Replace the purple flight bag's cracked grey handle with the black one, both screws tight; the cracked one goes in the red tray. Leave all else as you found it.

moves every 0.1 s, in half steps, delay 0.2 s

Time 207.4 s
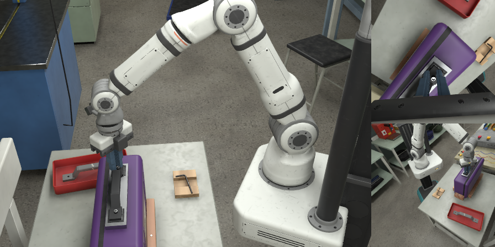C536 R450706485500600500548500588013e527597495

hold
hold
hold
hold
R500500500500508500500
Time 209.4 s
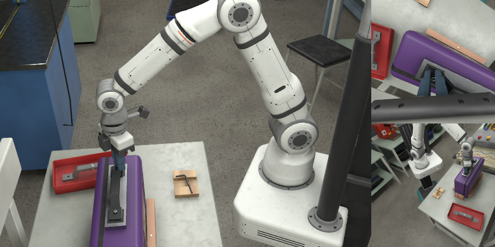C536 R453706485499600500543500410008e529596496

R500500500500528500500
R500500500
R500500500500492500500
R498500501500454500500
R499500506500410500500
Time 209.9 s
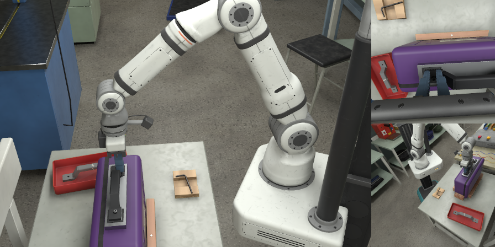C536 R453706485499600500514500401012e529596495

R498500507500386500500
R496500505500382500500
R495500504500382500500
R494500502500382500500
R493498500500382500500
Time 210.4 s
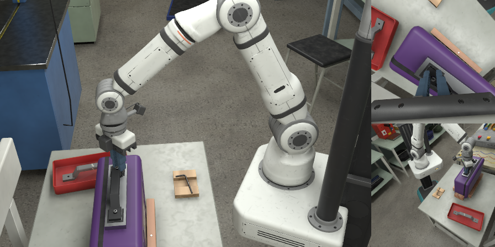C536 R452707486500600500592500461012e528596496

R493498500500382500500
R494500499500382500500
R494500499500382500500
R495500496498382501500
R496500495498382501500
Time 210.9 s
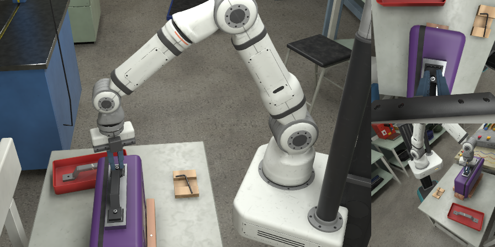C536 R450706486500600500580500561012e527597496

R498500494500382500500
R498500494500388500487
R499500496500428500500
R500498497498472501500
hold
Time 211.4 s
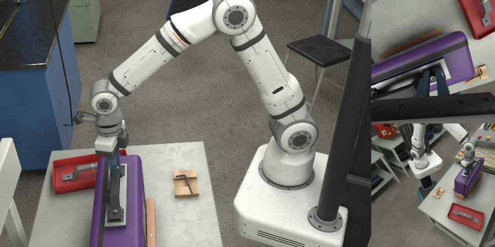C536 R450706485500600500510500600009e526597495

R500500500500500500500
hold
hold
R501500502500548500500
R502500506500594500500
R505500506500616500500
